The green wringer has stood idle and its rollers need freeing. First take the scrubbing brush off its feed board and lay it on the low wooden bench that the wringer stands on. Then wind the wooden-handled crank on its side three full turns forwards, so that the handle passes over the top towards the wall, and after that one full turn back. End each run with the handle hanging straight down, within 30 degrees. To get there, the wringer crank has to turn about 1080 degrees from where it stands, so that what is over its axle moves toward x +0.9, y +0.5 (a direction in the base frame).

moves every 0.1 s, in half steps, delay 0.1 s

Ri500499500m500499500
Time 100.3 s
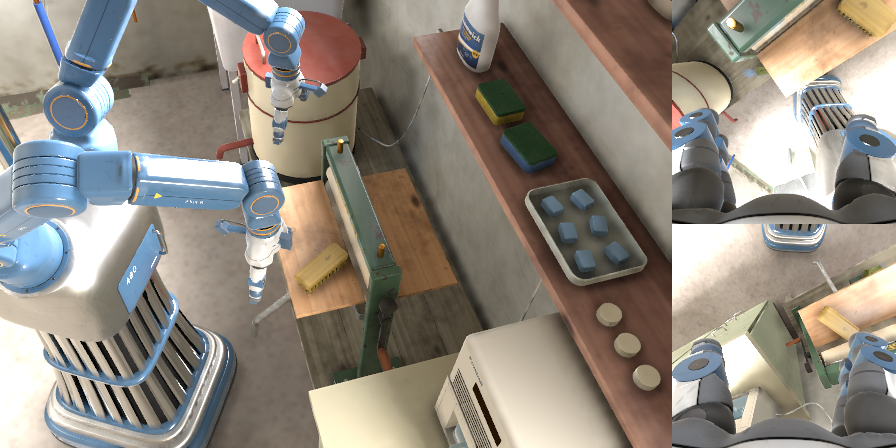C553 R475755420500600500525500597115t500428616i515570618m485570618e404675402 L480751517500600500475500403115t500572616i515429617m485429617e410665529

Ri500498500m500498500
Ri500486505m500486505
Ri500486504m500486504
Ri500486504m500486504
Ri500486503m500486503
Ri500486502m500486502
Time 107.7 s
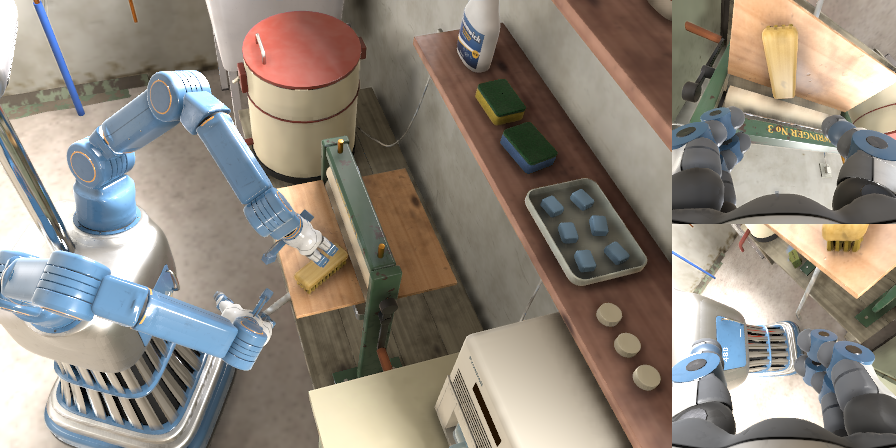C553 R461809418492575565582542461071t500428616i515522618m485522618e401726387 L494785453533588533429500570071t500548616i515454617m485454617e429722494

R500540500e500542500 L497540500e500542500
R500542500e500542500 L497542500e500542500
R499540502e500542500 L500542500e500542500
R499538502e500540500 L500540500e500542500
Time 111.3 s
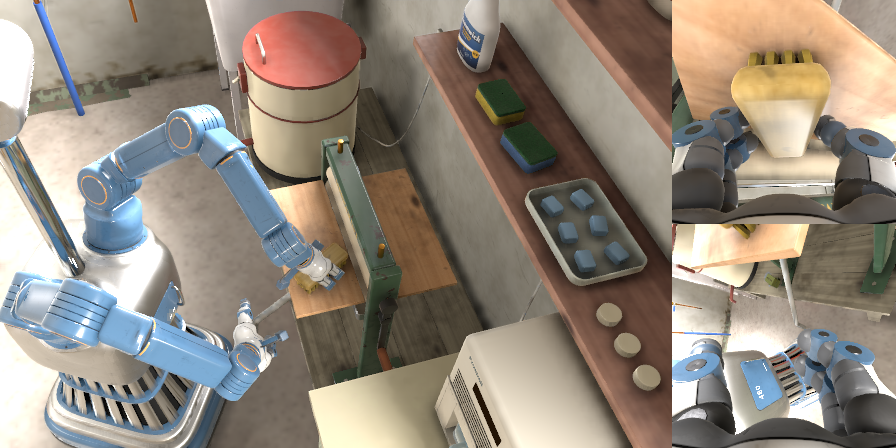C553 R466826418511567573536566434071t500428616i515522618m485522618e399742385 L499816458533588533429500570053t500538616i515463617m485463617e433743495

R508504499507526514500 L499496502t500495500i500505500m500505500
R508502499508524512500 L499482502t500499500i500501500m500501500
R507500498507522511500 L500468500t500494498i500505499m500505499
R504500498504518508500 L498460499t500487495i500509497m500509497
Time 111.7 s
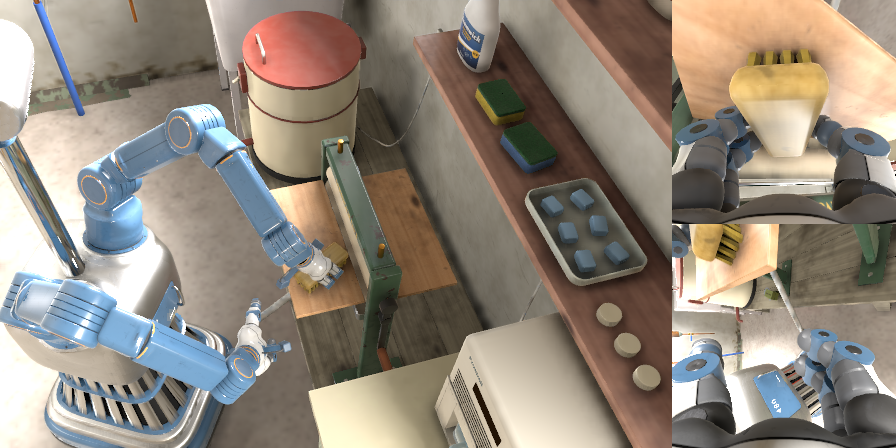C553 R468826417518564574519572433071t500428616i515522618m485522618e399742385 L499814458533588534429500571048t500536616i515466618m485466618e433743495

R503500500503512505500 L498460499t500483493i500513495m500513495
R503500500503506503500 L498474499
Li500514496m500514496
hold
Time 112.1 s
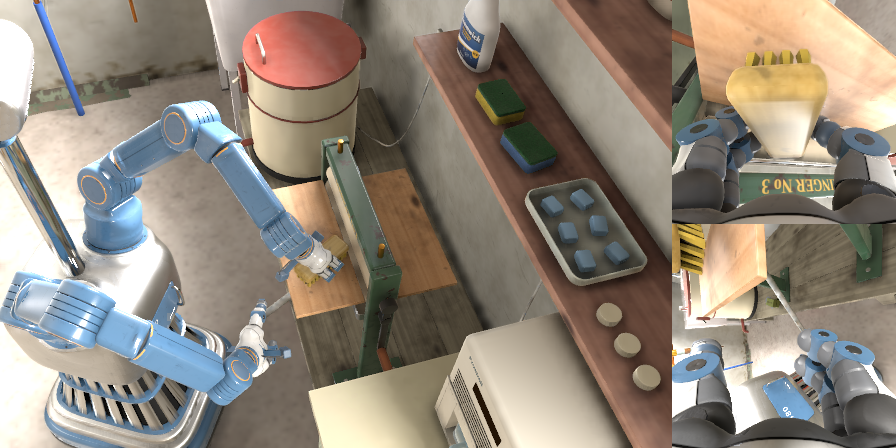C553 R469827417522563574509575434071t500428616i515522618m485522618e398742384 L499807458533588533429500571045t500534615i515466617m485466617e431741495

L499498502
hold
hold
R502500501502504501500 L492496522500502500500
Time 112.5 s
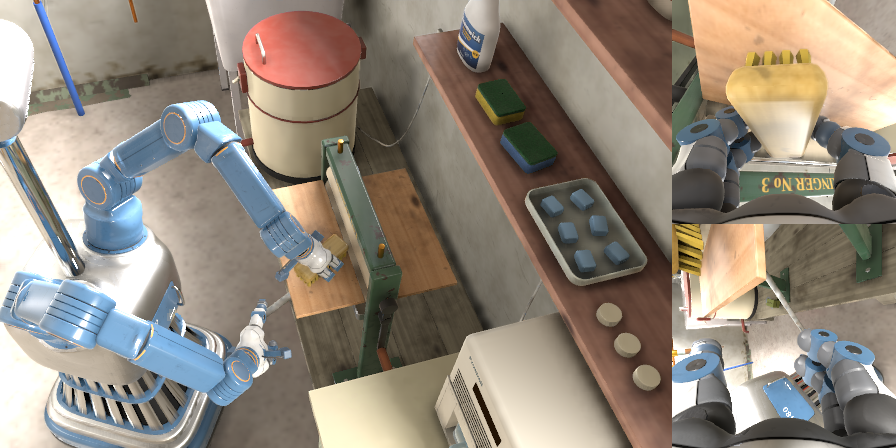C553 R469827417522563574509575434071t500428616i515522618m485522618e398742384 L499807458533588533429500570045t500534615i515466617m485466617e431741495

R504500501503510505500 L483492546500504500500
R507500504506516508500 L473490569497508500500
R510502503508522509500 L466488587497512500500
R512504502508526509500 L463488597500512500500
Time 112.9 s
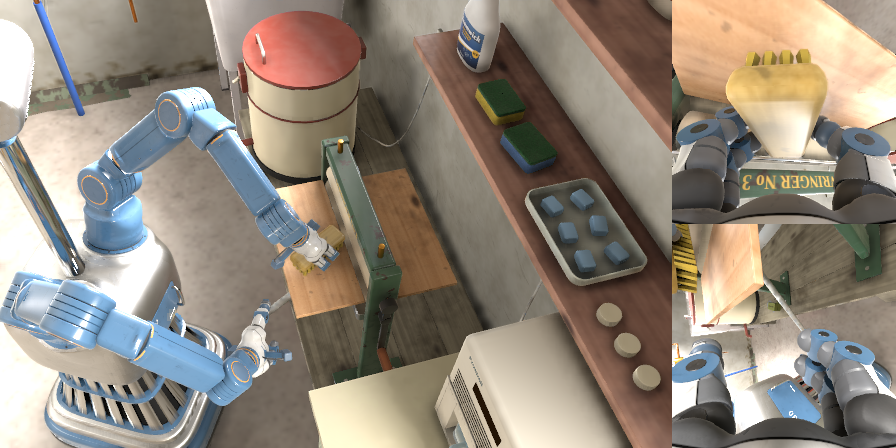C553 R470827417526562574499577436071t500428616i515522618m485522618e398742384 L495806469535589531432501574045t500534615i515466617m485466617e423733508

R514502502508526512500 L460490600500512500500
R516502500511526512500 L462494601499514502500
R517504501511526512500 L464496603499514502500
R517506501509526511500 L462498601502514501500
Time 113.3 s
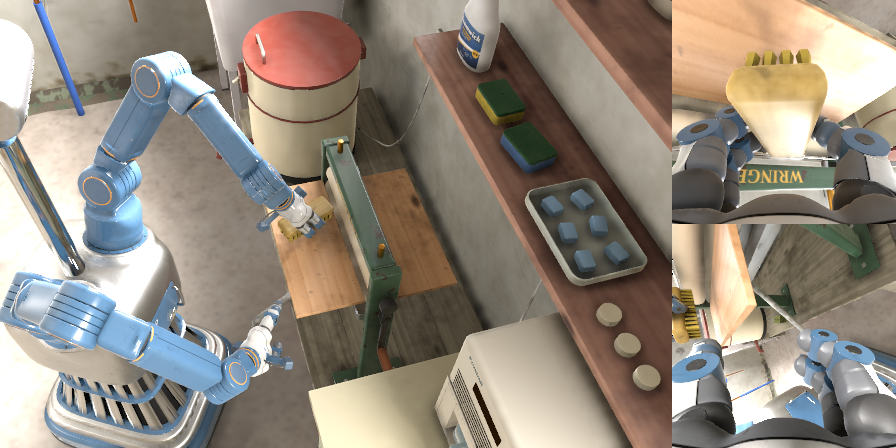C553 R473828417534559573483580443071t500428616i515522618m485522618e398742384 L488804488537589527439501580045t500534615i515466617m485466617e413727519

R517506501509526511500 L463502600502514501500
R517506501511528512500 L465506601499512502500
R520506501511528512500 L466510602499512502500
R520508501511526509500 L466516602500514500500
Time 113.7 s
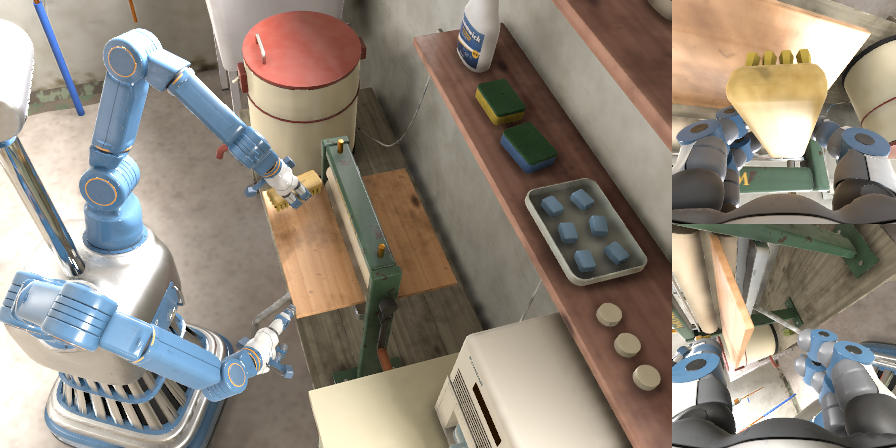C553 R477829418544557570465582455071t500428616i515522618m485522618e399743384 L481805511539589523448501585045t500534615i515466617m485466617e397723529

R521508500511526509500 L469522599500514500500
R521508500511528509500 L470530598502514501500
R524510499511528509500 L474538596502514501500
R524512499511526509500 L477550590502514501500
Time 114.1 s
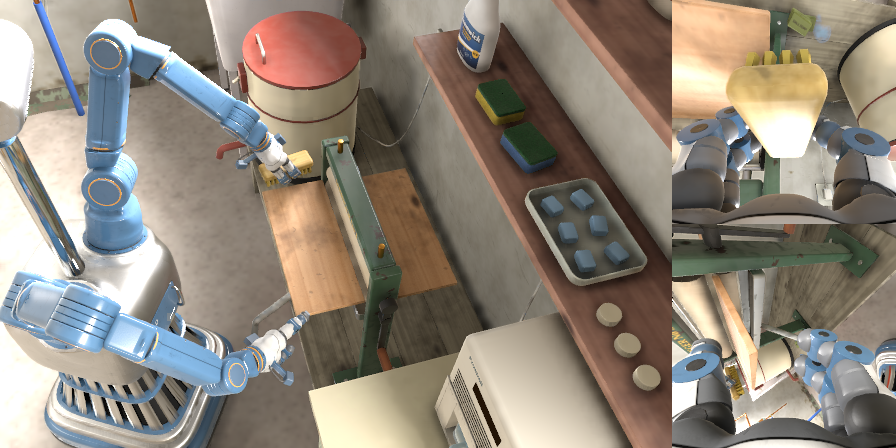C553 R483831418555555563450582472071t500428616i515522618m485522618e401745383 L473811535541589518459500591045t500534615i515466617m485466617e386722534

R527514499511528509500 L479558587502514501500
R530516499509528508500 L483568580500514500500
R533516499509528508500e518514507 L488576573501514498500
R537520500509530505500 L492584566503514500500
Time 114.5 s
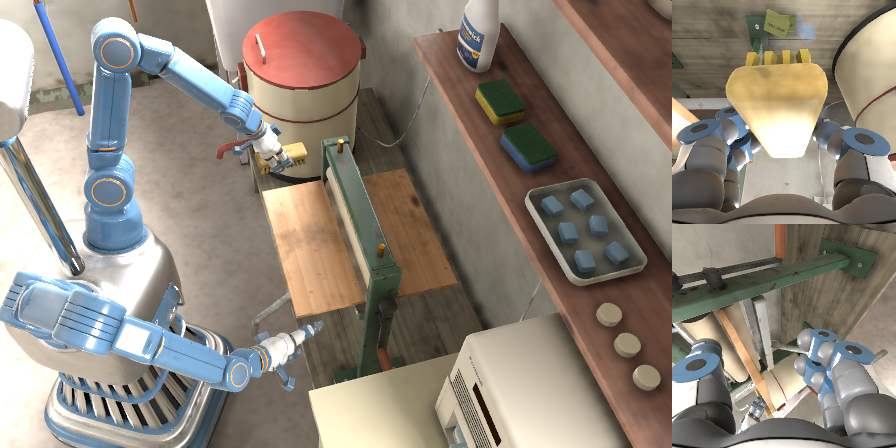C553 R488834417562554557441580488071t500428616i515522618m485522618e403747383 L470823552543589514468500595045t500534615i515466617m485466617e389723537

R543524499506530502500 L494588560503514500500
R547532497503530500500 L496590554501514498500
R552536497501530496500 L496592551500514500500
R558544496495526491500 L497596547500514500500
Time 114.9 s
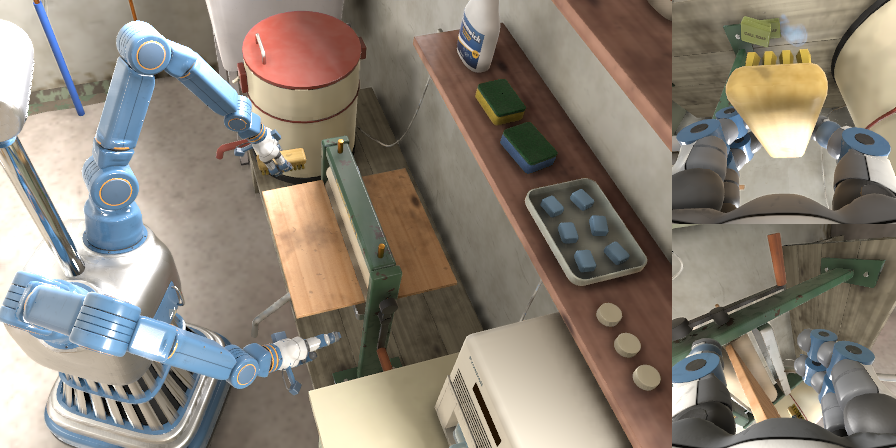C553 R497840417572553544439579506071t500428616i515522618m485522618e408752385 L469842565545589511478499597045t500534615i515466617m485466617e401732545

R562548495486520486500 L499598541501514498500
R558548496483514480500 L503600537501514498500
R548542499480506478500 L504600535500516500500
R540536499478502476500 L504600532498516499500
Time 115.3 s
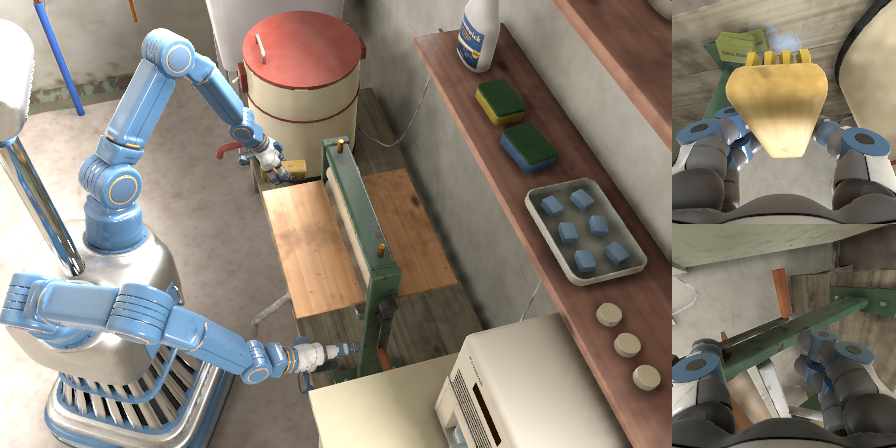C553 R511852416584547528449586507071t500428616i515522618m485522618e422764399 L469867575546589505490499599045t500534615i515466617m485466617e410753564

R534532500477498475500 L504600532498516499500
R530532499478494476500 L506600531501516498500
R527530499480492478500 L506602531501516498500
R524528499480492478500 L508602528500518500500
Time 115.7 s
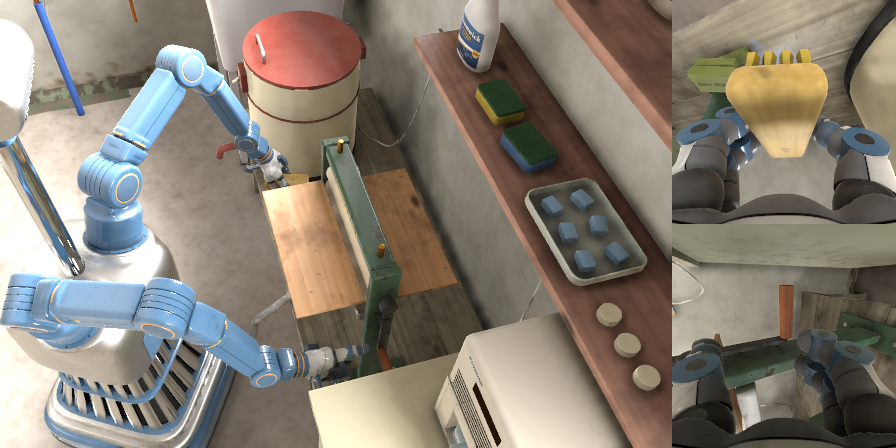C553 R518858416590538523463593493071t500428616i515522618m485522618e427773404 L470887582547589500501500600045t500534615i515466617m485466617e410770574

R521524500481492476500 L507600529500516500500
R518522500482490477500 L507596529500514500500
R518524500482490477500 L506590524500512500500
R516522500484490479500 L503574515498508499500
